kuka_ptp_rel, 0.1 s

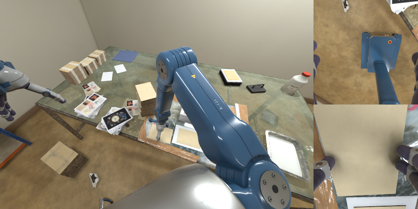R joints 113 -1 107 3 -5 41, 463 -222 18, 0 0 -100, 74 -67 0, 84, tips 0 -52 145, 12 49 146, -12 50 146. L joints 160 0 89 0 -70 90, 547 225 446, 0 0 -100, 0 -100 0, 126, tips 0 75 145, 12 -74 147, -12 -74 147. Torso joints 771. Camera 149 -33 768, 57 -28 -78, -43 -90 1

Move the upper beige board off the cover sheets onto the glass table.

R: GRIP(80.9)
R: SET_thumb({thumb_x 0.0, thumb_y -8.5, thumb_z 0.0})
R: SET_index({index_x 0.0, index_y 7.0, index_z 0.0})
R: SET_middle({middle_x 0.0, middle_y 7.0, middle_z 0.0})
